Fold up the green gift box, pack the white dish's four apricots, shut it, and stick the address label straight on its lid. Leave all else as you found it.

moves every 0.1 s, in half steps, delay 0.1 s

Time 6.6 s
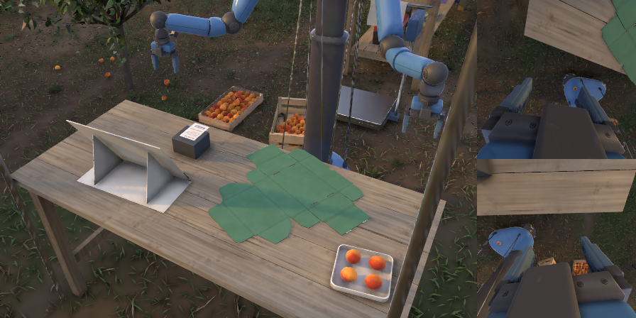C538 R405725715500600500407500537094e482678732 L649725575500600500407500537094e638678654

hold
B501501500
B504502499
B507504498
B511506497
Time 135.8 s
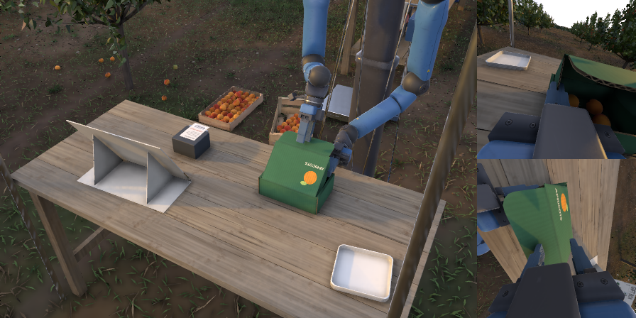C538 R546731573478590463453457423053e566701670 L566751555452511413412495548002e659704630

hold
hold
R498502500
L500498500500500500521
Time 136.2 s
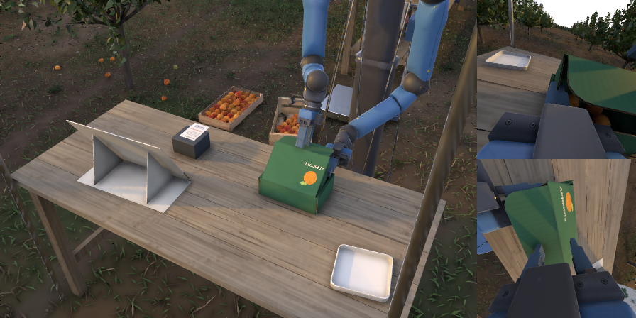C538 R546733572480592465452460422053e565701669 L566751555452511413412495548002e659704630

hold
hold
hold
hold
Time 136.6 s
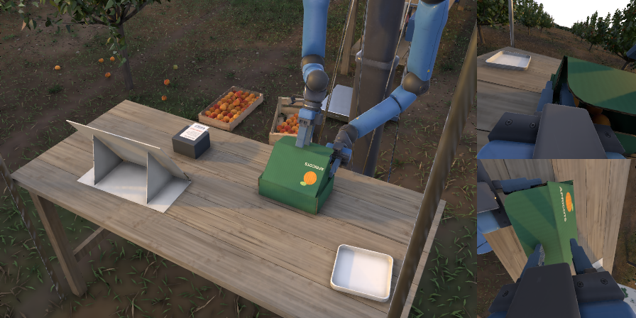C538 R546733572480591465452460422053e565701669 L566751555452511413412495548023e659704630

hold
L502500502
L508498515498502500500
L516496529498504498476
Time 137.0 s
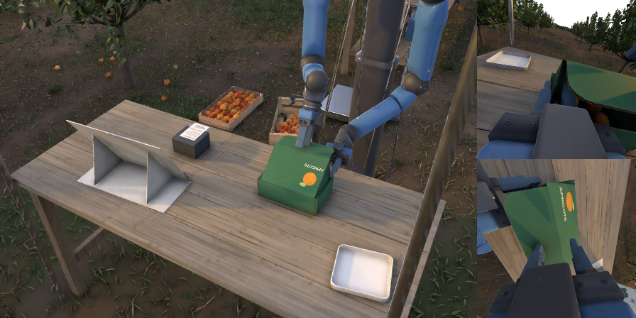C538 R546733572480591465452460422053e565701669 L567751555452511413412495548023e660704630

L531494535503506494500
L546492529509508491500
L551494495521506491500
L546496462531504494500
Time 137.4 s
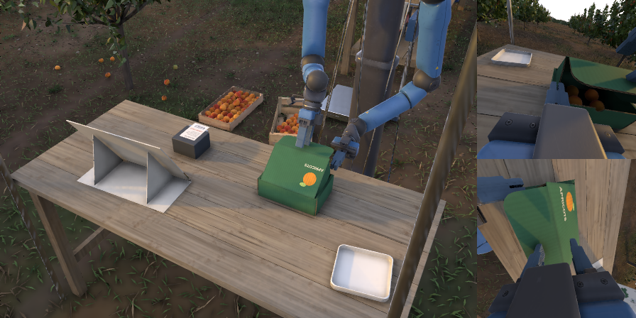C538 R546733572480591465452460422053e565701669 L575750561448518416415497552000e670703633

L532494458527504498500
L520496471518502499500
L515498476516502498500
L515500476517502496500
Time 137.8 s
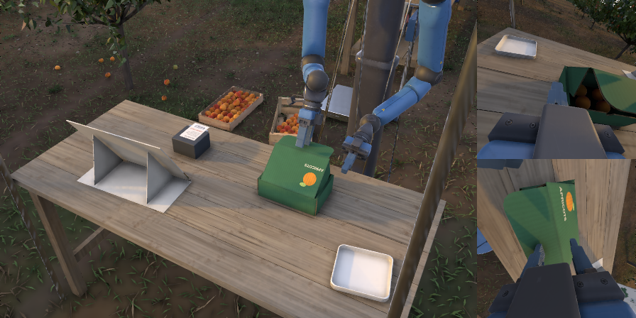C538 R546733572480591465452460422053e565701669 L582749553447535423416488553000e674701642

L514498476514502498500
L507500479514504498500
L503502480514504498500
L501502480514506498500
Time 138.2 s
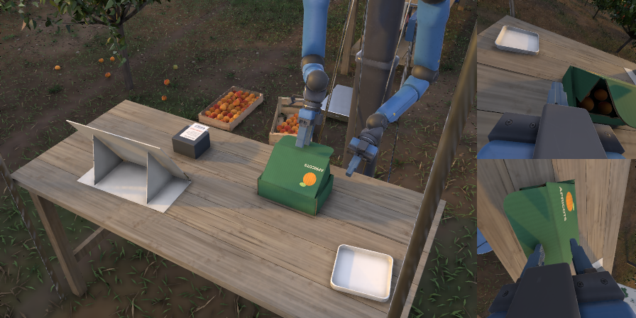C538 R546733572479591465452460422053e565701669 L584748548446544429417483553000e671701644

L499502480514506498500
L493504477518510499500
L486508470526516500500
L476510466530520500500
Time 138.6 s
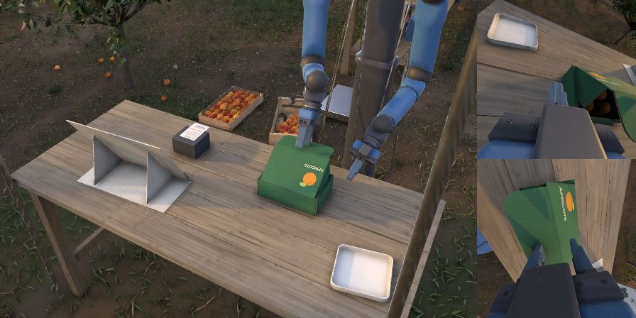C538 R546733572479591465452459422053e565701669 L583749542441555441421476556000e663703641

L470512468530522500500
L466512467530522500500
L466512467530522500500
L468512467528522500500
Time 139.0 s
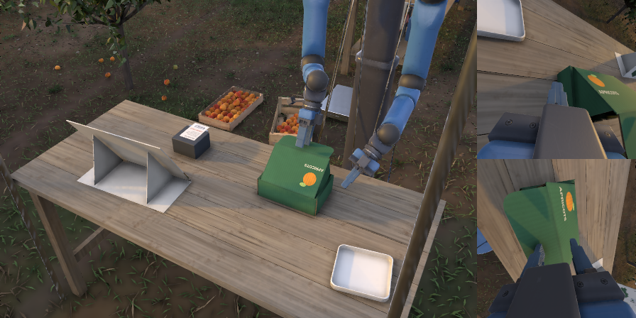C538 R546733572479591465452460422053e565701669 L576752535432565465431461562000e653704625

L468510467528522500500
L464510469528524500500
L456512470528524500500
L437516473520524501500
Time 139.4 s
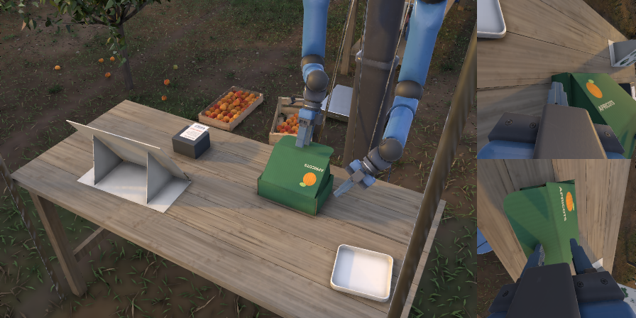C538 R546733572479591465452460422053e565701669 L568755528428569493443447563000e643700603

L416520482506522503500
L404522493495518505500
L403524501489514507500
L419522505487512506500
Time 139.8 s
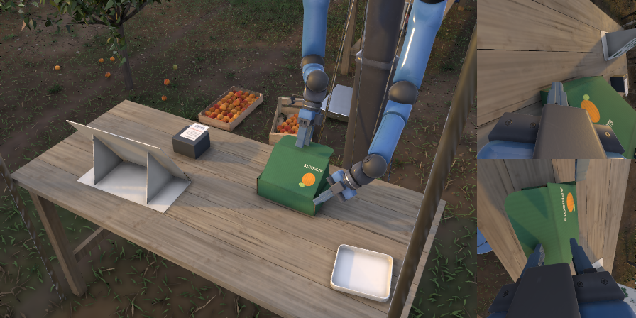C538 R546733572479591465452459422052e565701669 L547758524425566503456446572000e630691587

L444524508492508503500
L467520505496504501500
L488508502
hold
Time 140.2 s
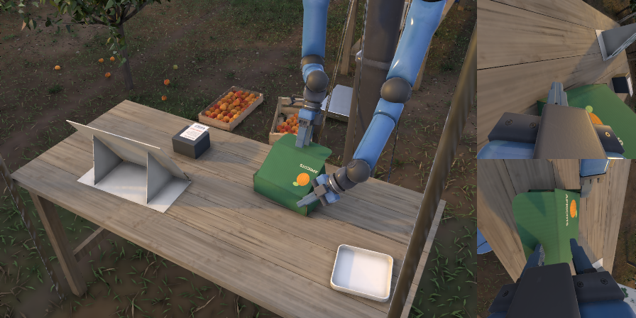C538 R546733572479591465452460422053e565701669 L539761526423564503460448576000e624686582

hold
hold
hold
L491502507500504500500
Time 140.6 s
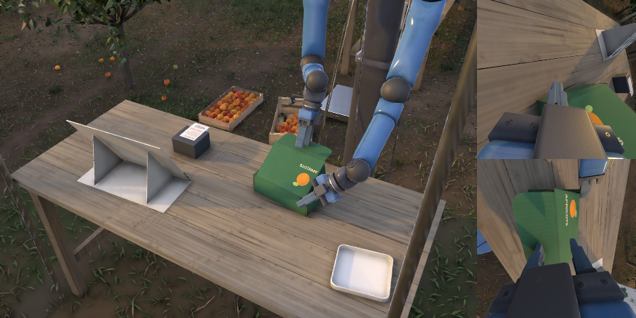C538 R546733572479591465452459422053e565701669 L539761526423564503460448576000e624686583

L484504514500508500500
L477506523500510500500
L474508529500512500500
L476508527500512500500
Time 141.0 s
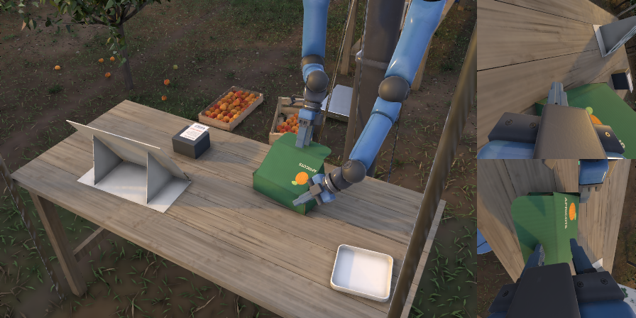C538 R546733572479591465453460422053e565701669 L535762529424564507464448578000e621683580

R498500500500502500500 L481506522500508498500
R488504496500512500500 L490504513500504498500
R481510491502520500500 L499504506500502500500
R483524490507516495500
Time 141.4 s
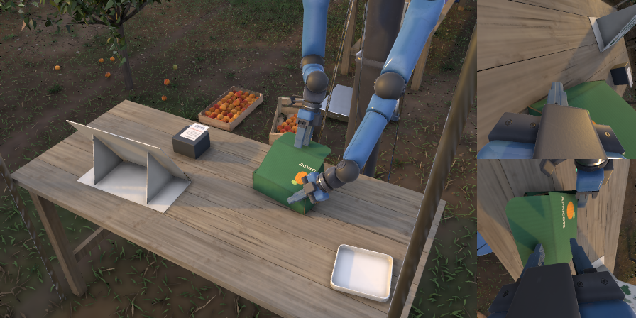C538 R544734572477592468446460426053e565701667 L532763532424565511468449580000e616678577

R486540488511508491500
R484546484516504488500
R483540479518502486500
R483532479516500486500
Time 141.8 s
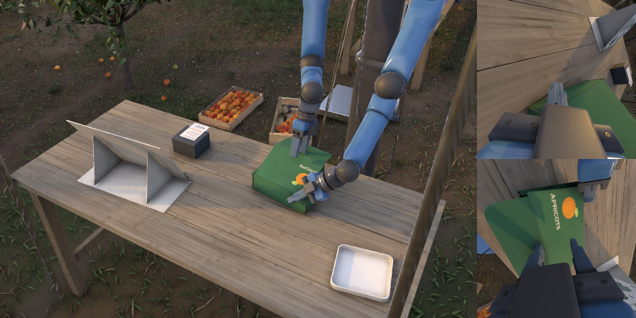C538 R542741569483596478440472425053e563699661 L532763532424564511469449580000e616678577

R486526482514500490500
R491514489507500495500
hold
L502502502
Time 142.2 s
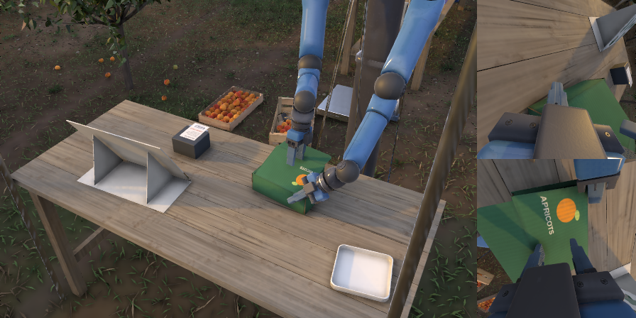C538 R539746566490599487439483423053e560695653 L532763532424564512469449580000e616678577

hold
hold
R500502502
R501510508493500505500
R502518516486500510500
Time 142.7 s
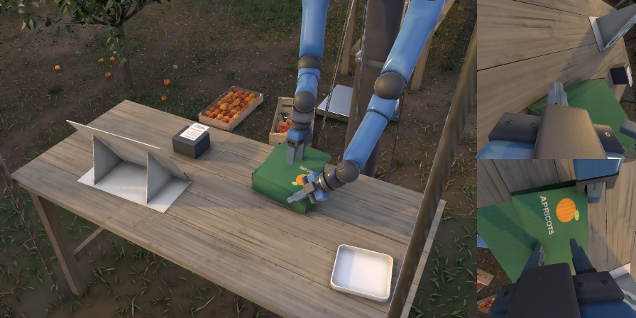C538 R539746566489598486439482423052e560695653 L532763532424564512469449580000e616678577

R503522523479500517500
R505520523475500521500
R509518521475500519500
R513514520480500515500
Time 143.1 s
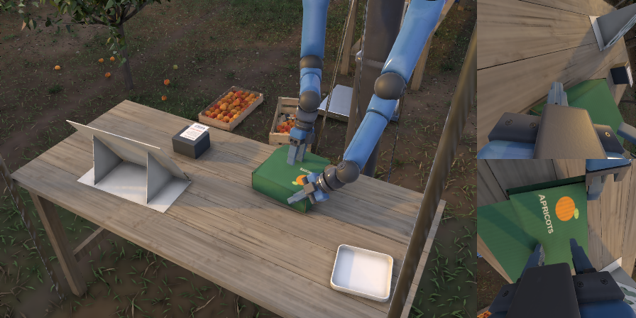C538 R540750570478594472442465427052e564700666 L532763533425565512469449580000e616678577

R516510518498500502500
R518510519518500486500
R516514516525500479500
R514520518525500479500
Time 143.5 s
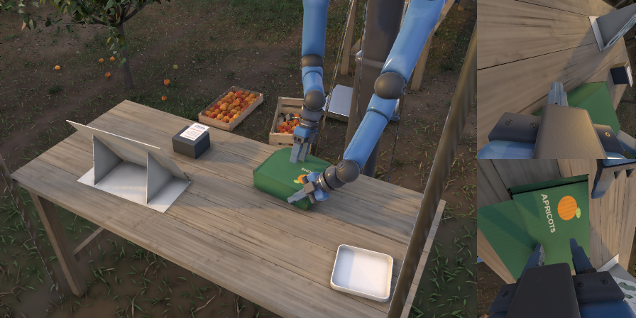C538 R543752575479594473442465427052e565701669 L532763533424565512469449580000e616678577

R510524516521500483500
R509526511516500488500
R505526507511500491500
R505528507509500495500
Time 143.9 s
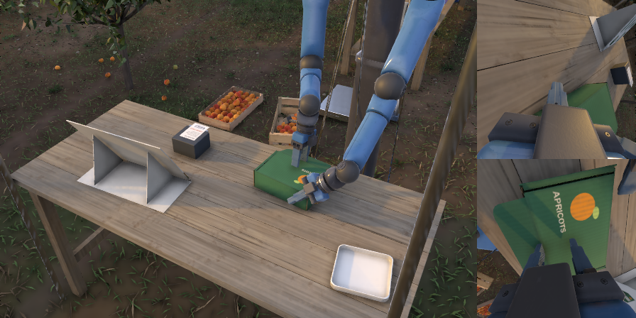C538 R545756577489598485439482423052e563700665 L532763532425565512468449580000e616678577

R503528506
R503526505502500498500
R502526502
hold
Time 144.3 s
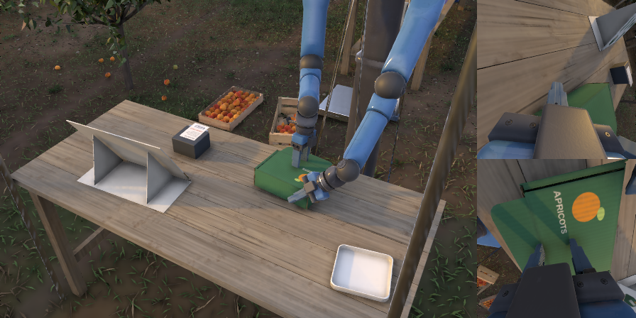C538 R546757578492599489438487422052e563699663 L532763533424564511469449580000e616678577

hold
R502524502
R502514502 L498502500
R502502502497500504500 L495502503
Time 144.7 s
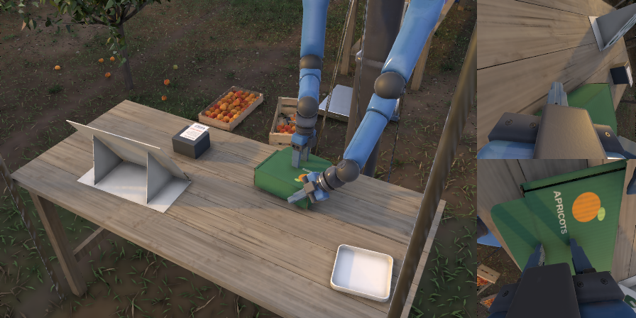C538 R546757578493599490438488422052e563699662 L532763533424564511469449580000e616679578

R501486504493500505500 L495502507
R503472510489498507500 L496500512500498500500
R505468519482498514500 L498496514
R510470528477498519500 L500496516
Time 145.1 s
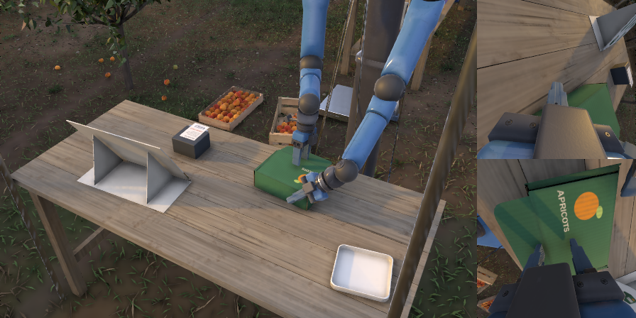C538 R546753579489598485440481423053e565701670 L531764534425565511468449580000e618683582

R510474528479498517500 L498496512
R505478521482498514500 L497500510500498500500
R503488510
R500498502498500502500
